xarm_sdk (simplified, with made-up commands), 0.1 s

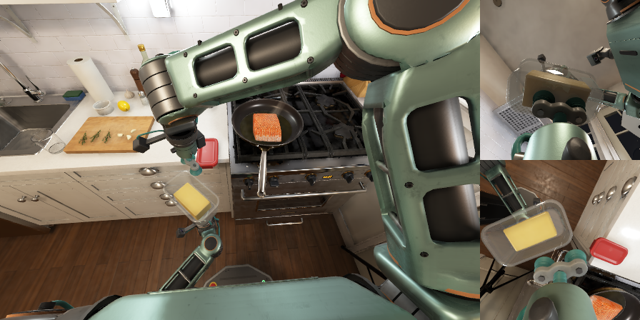R 416 108 1163, 0 5 -100, 79 61 3, 40. L 344 106 1065, 0 0 100, -71 -70 0, 0. Camera 125 -5 1553, 61 -5 -79, -7 -100 0
right.set_servo_cartesian([415.7, 108.0, 1162.8, 178.1, -2.1, 127.5])
right.set_gripper_position(850)
left.set_servo_cartesian([343.5, 106.4, 1065.3, 0.1, -0.2, 134.8])
left.set_gripper_position(0)

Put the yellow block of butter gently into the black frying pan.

right.set_servo_cartesian([372.1, 109.9, 1157.5, 179.2, -1.7, 132.3])
left.set_servo_cartesian([343.6, 106.2, 1066.0, 0.1, -0.2, 134.8])
